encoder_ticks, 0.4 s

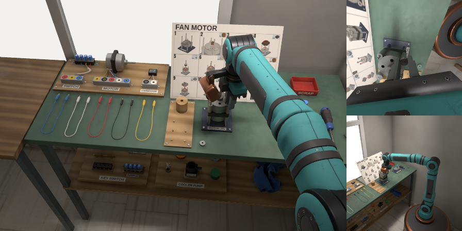R joints -37 -3 104 0 79 -99, 513 339 131, 0 0 -100, -70 -71 0, 20. Camera -212 151 882, 58 33 -75, 49 -87 -1
1628,2015,3229,2048,2946,927,20

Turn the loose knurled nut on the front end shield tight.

1627,2016,3228,2047,2948,1645,0
